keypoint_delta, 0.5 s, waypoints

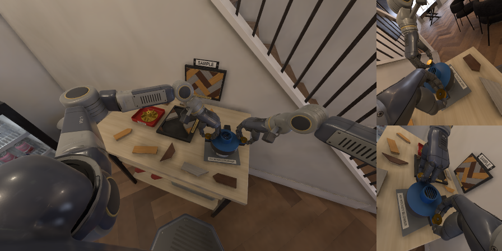R 244 442 329, 1 100 0, -56 0 83, 23, tips 14 28 124, 24 65 125, 6 66 125, -10 43 56, -22 41 51. L 89 442 350, 0 100 0, -99 0 17, 21, tips 16 -27 124, 23 -64 125, 6 -64 125, -10 -42 57, -22 -41 51. Base. Head 20 47. Camera 555, 0 73 68, 100 0 0

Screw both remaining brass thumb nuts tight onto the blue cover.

R499500501471500508528500491t501512497i499496499m500494498r500500500l500500500 L501500501524499514473499485t497488497i499506498m500507497r499499499l500499499 B500500500 E499500
